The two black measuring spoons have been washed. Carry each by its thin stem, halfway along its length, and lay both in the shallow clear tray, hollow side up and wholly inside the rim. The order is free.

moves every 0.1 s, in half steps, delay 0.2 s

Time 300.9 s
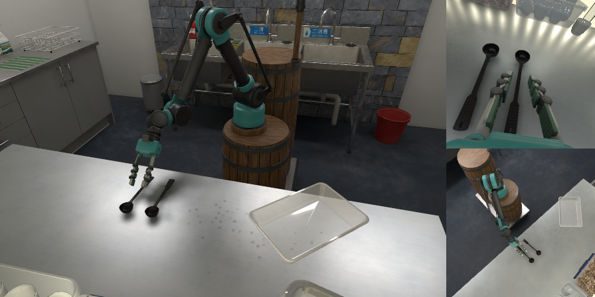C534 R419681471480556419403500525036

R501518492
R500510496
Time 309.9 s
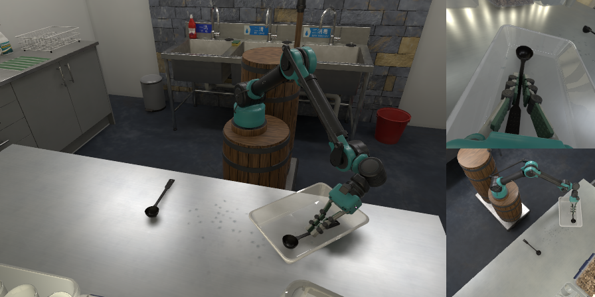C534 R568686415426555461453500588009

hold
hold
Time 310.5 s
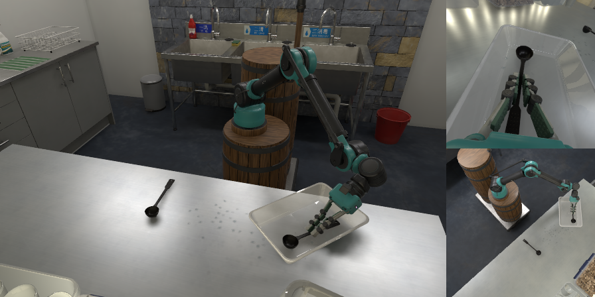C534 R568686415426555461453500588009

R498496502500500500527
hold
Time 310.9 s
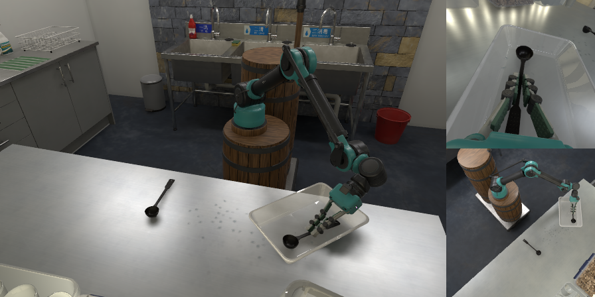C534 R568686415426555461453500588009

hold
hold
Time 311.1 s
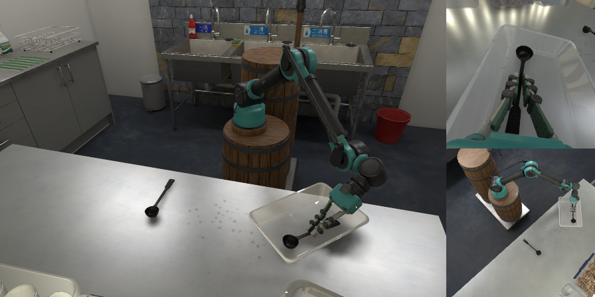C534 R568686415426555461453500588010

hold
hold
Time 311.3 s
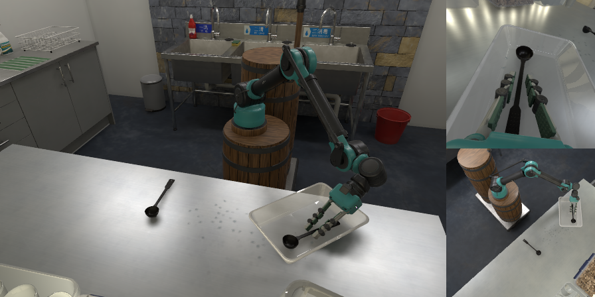C534 R568686415426555461453500588024

hold
hold
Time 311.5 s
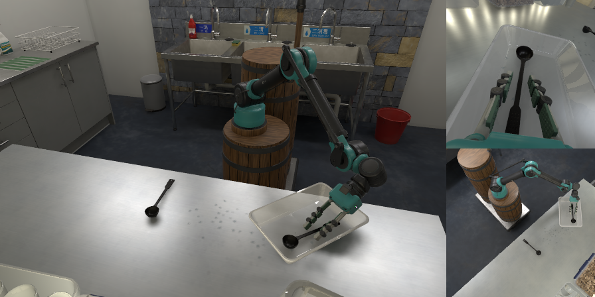C534 R568686415426555461453500588036

hold
hold
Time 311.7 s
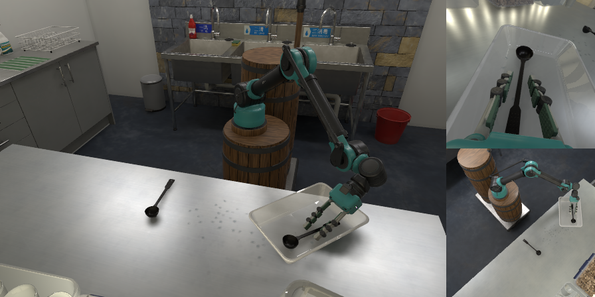C534 R568686415426555461453500588036

hold
hold
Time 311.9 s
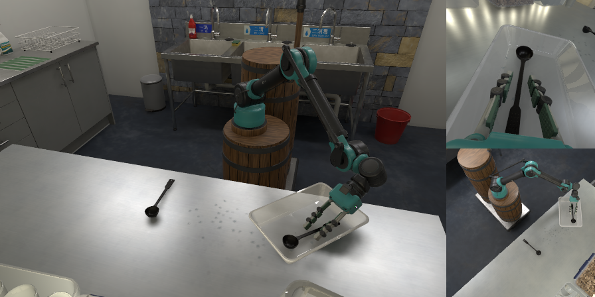C534 R568686415426555461453500588036

R498480504
R496460503
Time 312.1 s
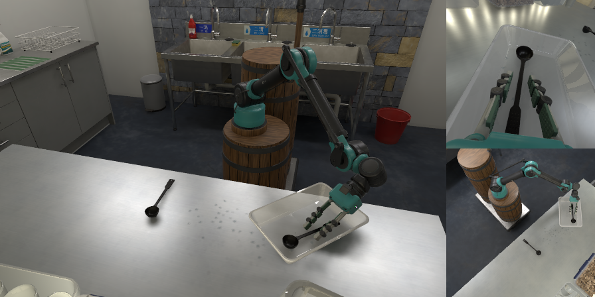C534 R568686415426555461453500588036

R489438507500496500500
R481424510498490500500
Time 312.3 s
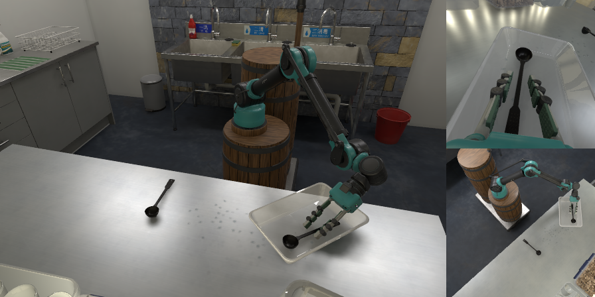C534 R568684415426555461453500588036

R468420516498480502500
R457424521498470504500
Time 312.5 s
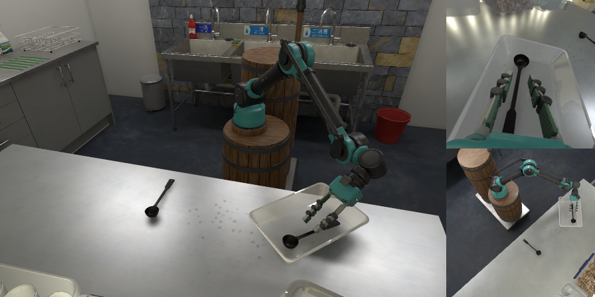C534 R566677416427555460451499587036

R449432524493464507500
R442442527491464509500
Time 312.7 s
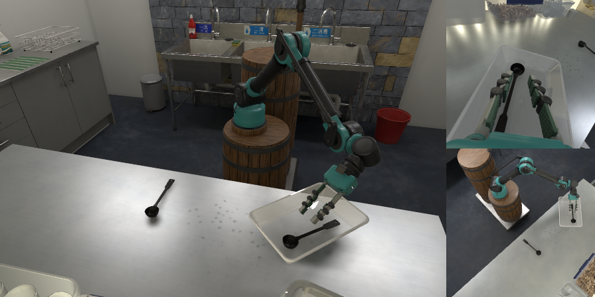C534 R564670417430555455446500584036

R438452531489466511500
R432460532486470512500
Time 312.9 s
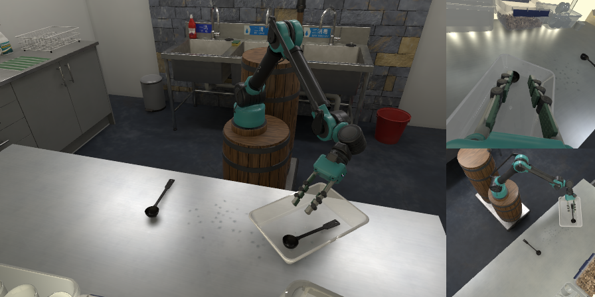C534 R557661420437551442433500574036

R425466535482472514500
R421472539480472514500
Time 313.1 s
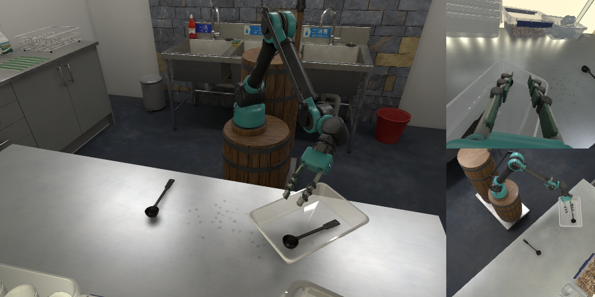C534 R550657423443546432424500565036

R415476540478474513500
R408482541476478513500
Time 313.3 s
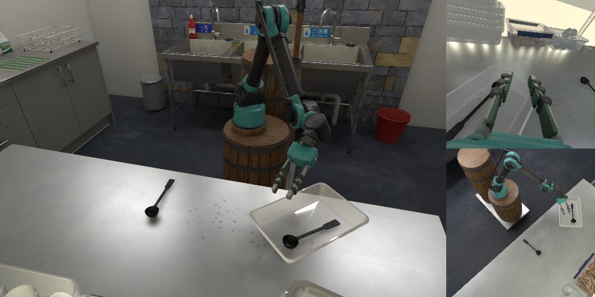C534 R541654427448538423417500556036

R406488545474480513500
R406492547474482511500
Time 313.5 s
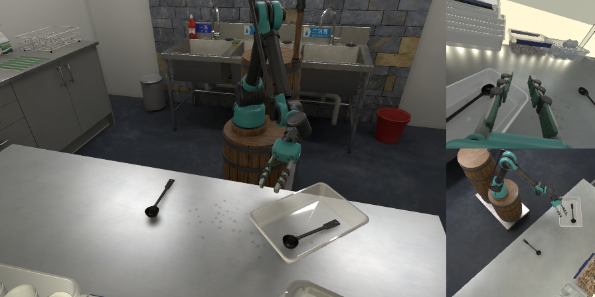C534 R532651431454529416412500548036

R404496547477484509500
R404500545481484508500
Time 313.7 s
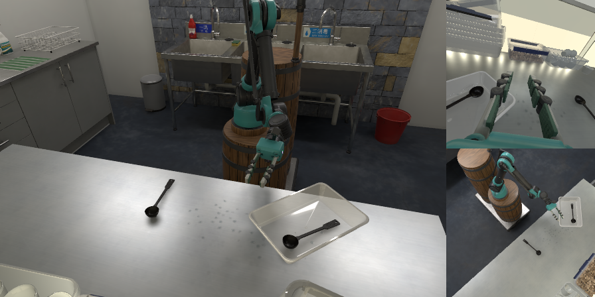C534 R524651435459521411409500542036

R406504545485486506500
R410508543487488505500
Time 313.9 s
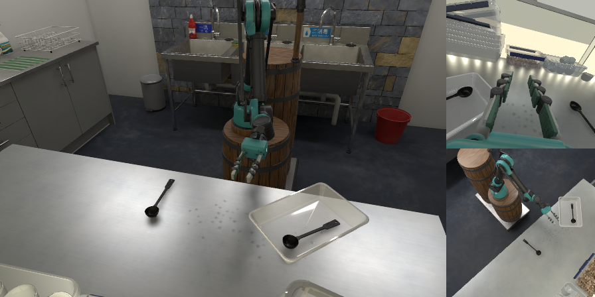C534 R510651441466509407406500535036

R436506532492492503500
R464504518
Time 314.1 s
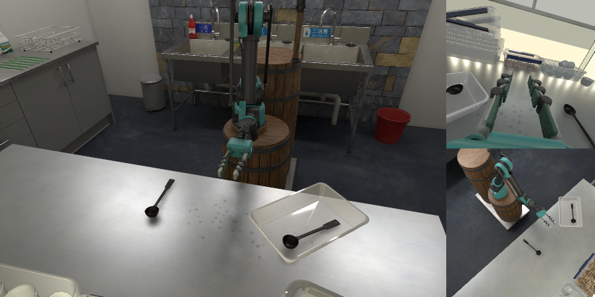C534 R500652446471503404404500529036

R478502511500498500500
R480502512
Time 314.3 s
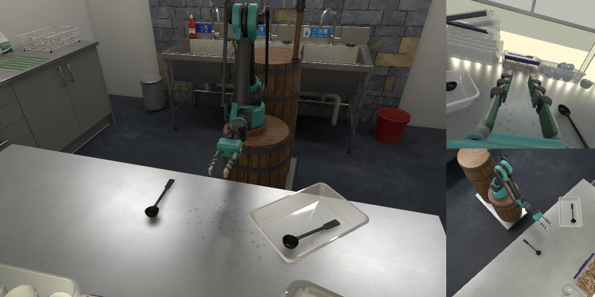C534 R494653449474501404404500526036

R478498511498498500500
R478500511500498500500
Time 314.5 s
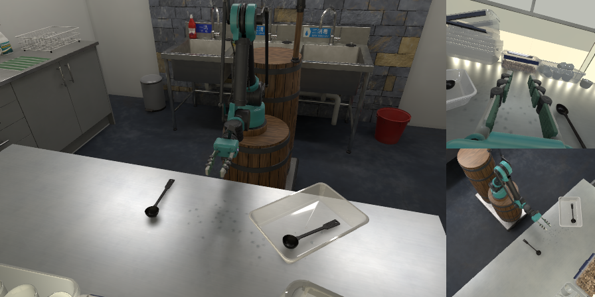C534 R491653450474500403403500526036

R478504511500498500500
R476504511502496500500
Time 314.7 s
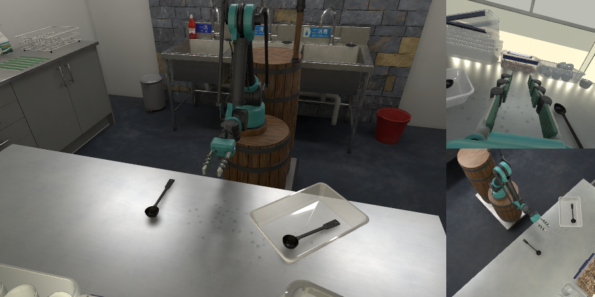C534 R489653452475500403403500525036

R455508521504494498500
R427516535508492497500
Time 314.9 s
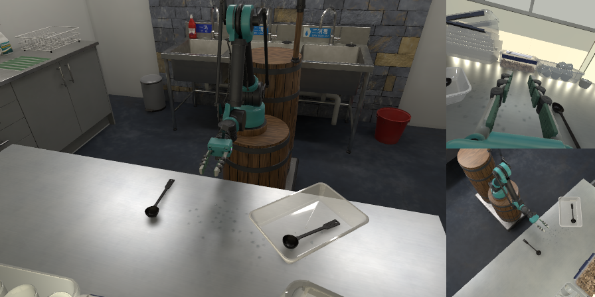C534 R487654453476500403403500524036

R410524543517492496500
R408528545527492495500
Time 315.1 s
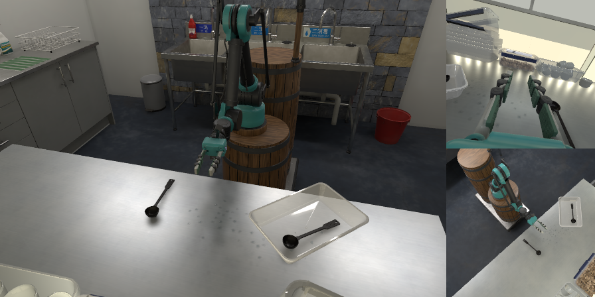C534 R480656455479502402402500521036

R416528542533494494500
R427528539535498494500
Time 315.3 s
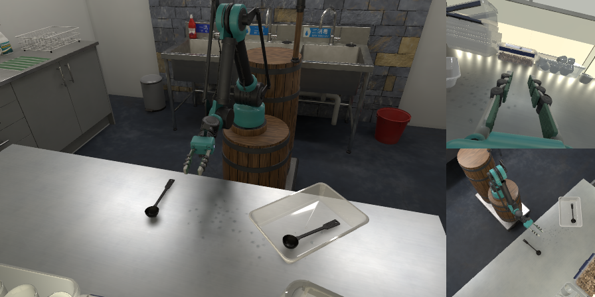C534 R473658459482507402402500518036

R435528534537502494500
R440528529537504494500
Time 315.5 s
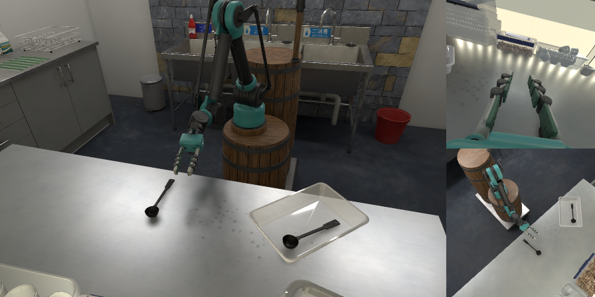C534 R461662465485523404401501515036

R448524526535504494500
R457522523531504496500
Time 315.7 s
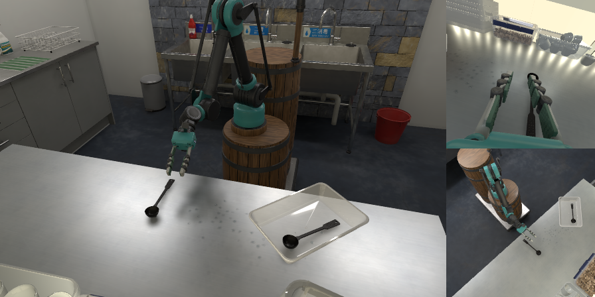C534 R454666468485536408401501516036

R465520520523506497500
R472516515514506498500
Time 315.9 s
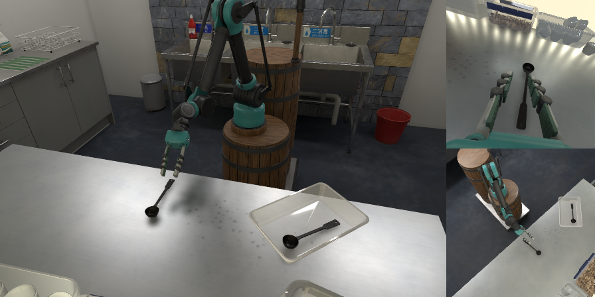C534 R448669471485548413401501517036

R483510510508504499500
R493504505
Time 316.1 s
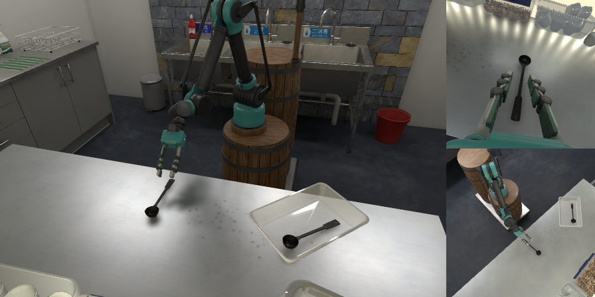C534 R445671473484554418402501519036

hold
hold
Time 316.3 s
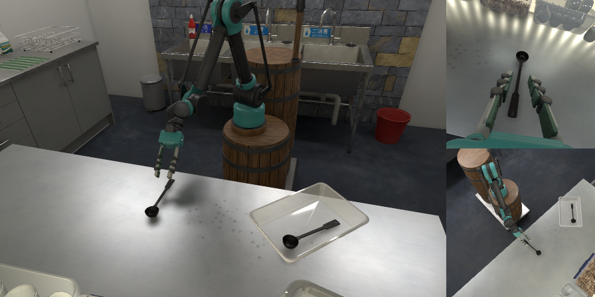C534 R443673474484556419402501520036

hold
hold
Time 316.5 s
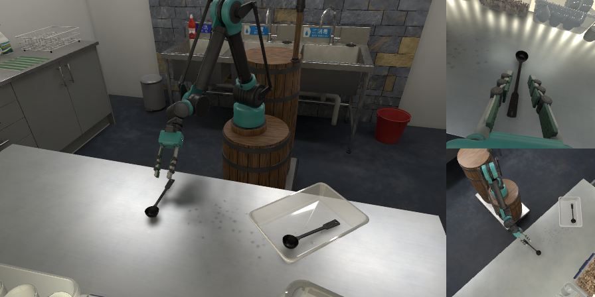C534 R443673474484557419402501520036

hold
R506498501
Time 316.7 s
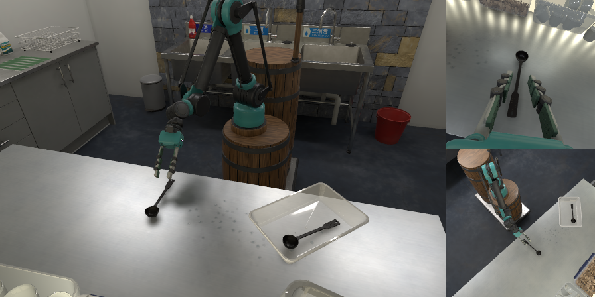C534 R443673474484556419402501520036

hold
hold
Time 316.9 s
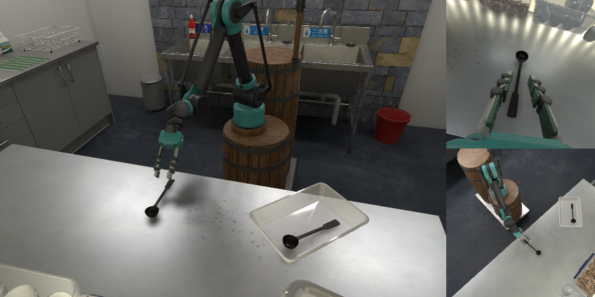C534 R443673474484556419402501520036

hold
R499506488
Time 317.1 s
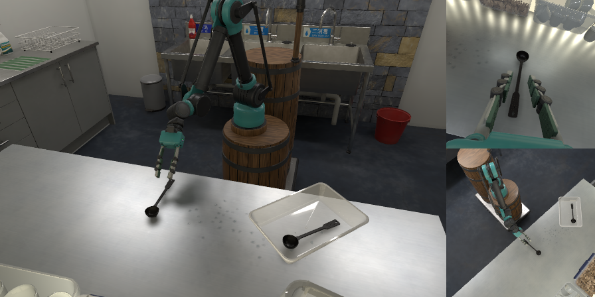C534 R443673474484556419402501520036

R497516475
R496528467500500502500
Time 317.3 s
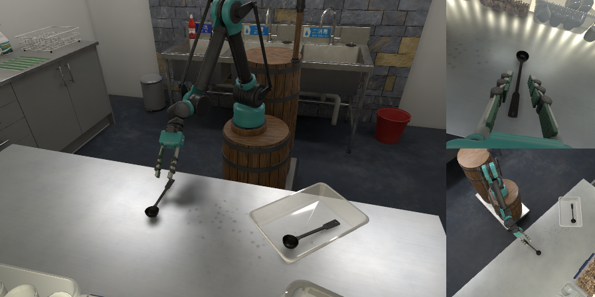C534 R443673474484556419402501520036

R494536463
R494538467
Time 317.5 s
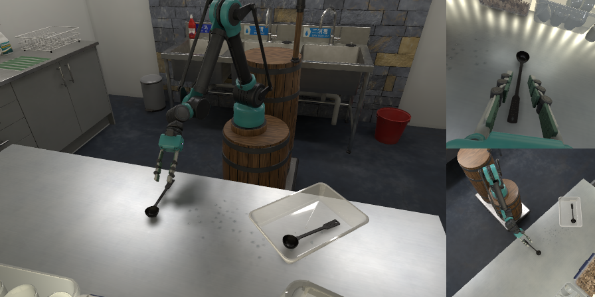C534 R443676470483556419402500520036

R497534475
R498528484
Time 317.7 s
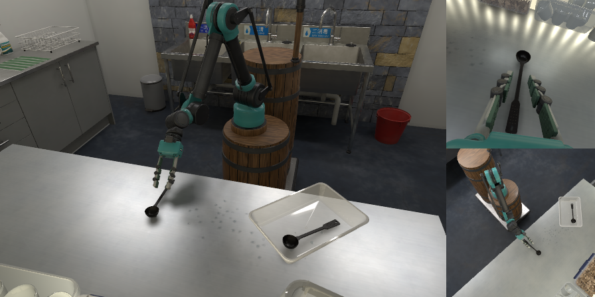C534 R442680466483556419402500520036

R499522492
R500512496
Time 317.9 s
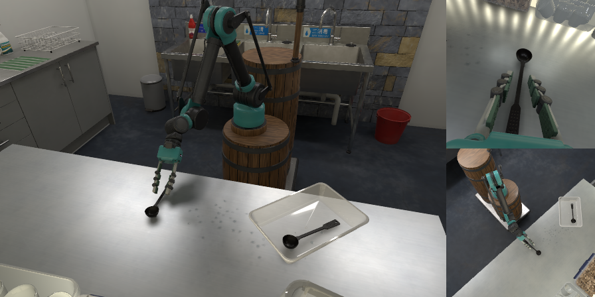C534 R441684463483556419402500520036

hold
hold
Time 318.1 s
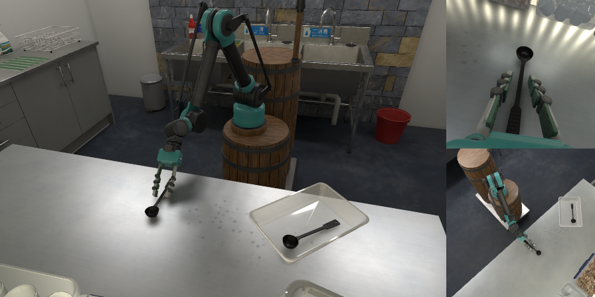C534 R441686463483556419402500520036

hold
R502498502500500500471
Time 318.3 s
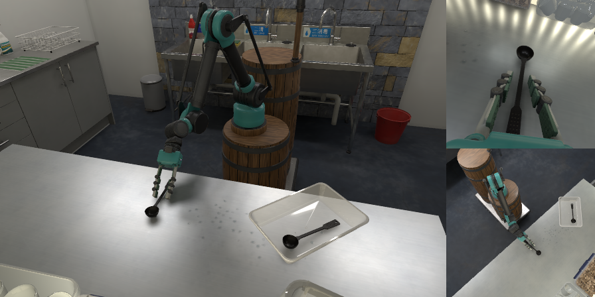C534 R441687462483556419402500520036

hold
hold
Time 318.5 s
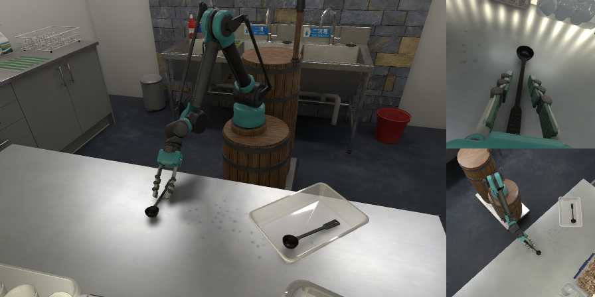C534 R441687462483556419402500520036

hold
hold
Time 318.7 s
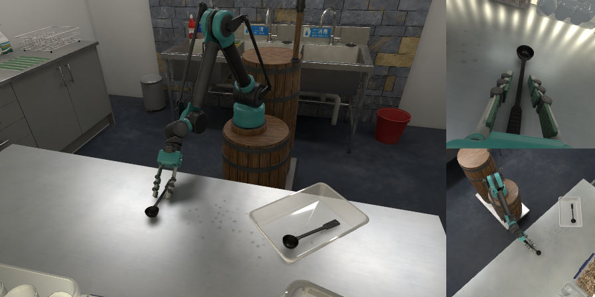C534 R441687462483556419402500520036

hold
R502496500
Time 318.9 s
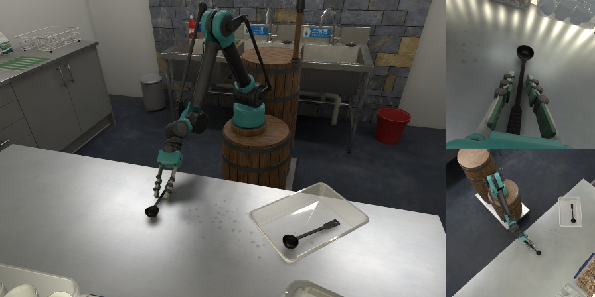C534 R441687462483556419402500520026

hold
hold
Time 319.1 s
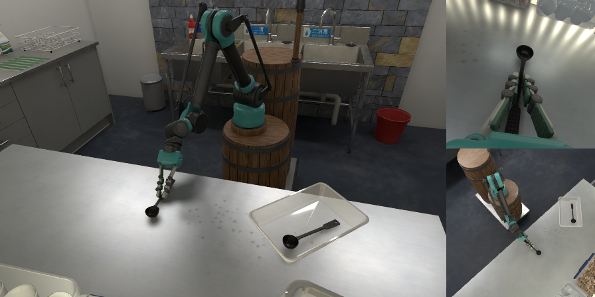C534 R441687462483556419402500520009

R502496502500500500497
R502496502500500500497
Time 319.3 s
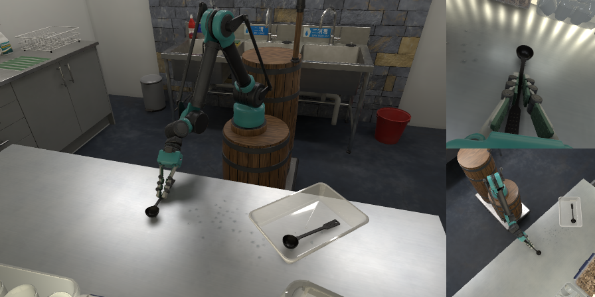C534 R441687462483556419402500520009

R502496500500500500497
R500498500500500500497
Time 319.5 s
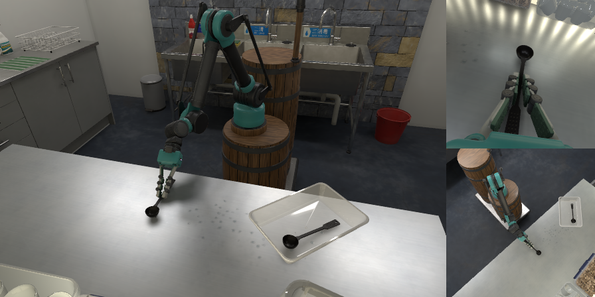C534 R441687462483556419402500520009

R502498500500500500497
R502496502500500500497
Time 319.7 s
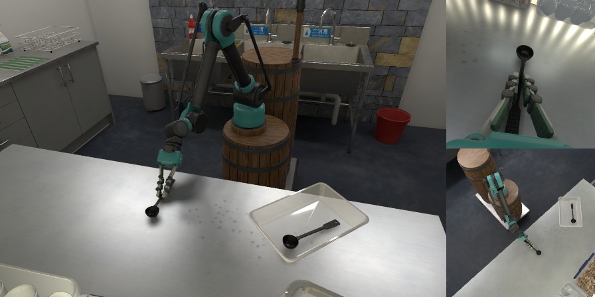C534 R441687462483556419402500520009

R502496502500500502497
R502496500500500502497
